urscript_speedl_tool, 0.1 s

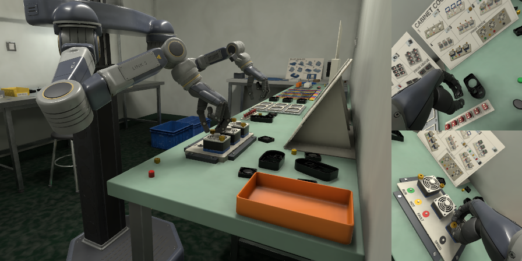R 49 198 763, 0 100 0, 100 0 -8, 14, tips 11 32 123, 24 60 125, 7 63 125, -10 41 59, -22 40 54. L 272 169 1209, 0 100 0, -88 0 47, 22, tips 16 -28 125, 24 -65 125, 6 -65 125, -10 -40 66, -22 -40 59. Base. Camera 267, 0 26 97, 100 0 0

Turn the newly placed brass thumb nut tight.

speedl(in_tool([0.000, 0.000, 0.000, 0.03, -0.05, -0.05]), a=5) # right
rq_move(213) # right
set_thumb([0.000, 0.000, 0.000]) # right
set_index([0.000, 0.000, 0.000]) # right
set_middle([0.000, 0.000, 0.000]) # right
set_ring([0.000, -0.001, 0.016]) # right
set_little([0.000, 0.000, 0.000]) # right
speedl(in_tool([-0.003, -0.001, 0.002, 0.00, 0.00, 0.00]), a=5) # left
rq_move(197) # left
set_thumb([0.000, 0.000, 0.000]) # left
set_index([0.000, 0.000, 0.000]) # left
set_middle([0.000, 0.000, 0.000]) # left
set_ring([0.000, 0.000, 0.000]) # left
set_little([0.000, 0.000, 0.000]) # left
set_base([0.000, 0.000, 0.00])
